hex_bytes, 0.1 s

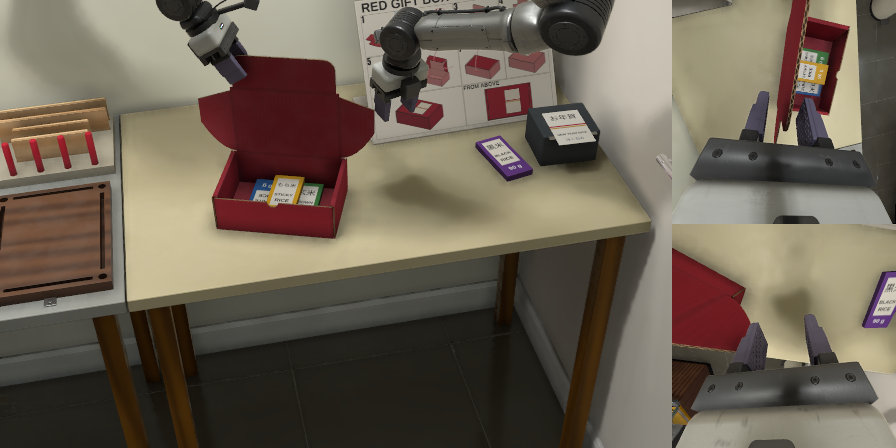R 79 1032 1577, -9 98 15, 86 0 50, 48. L -216 949 1595, 52 85 -9, -17 0 -98, 35. Base. Camera 1216, -2 64 77, 100 3 0

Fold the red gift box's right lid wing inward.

8008008008008008007D4800800800800800800FFC800800800
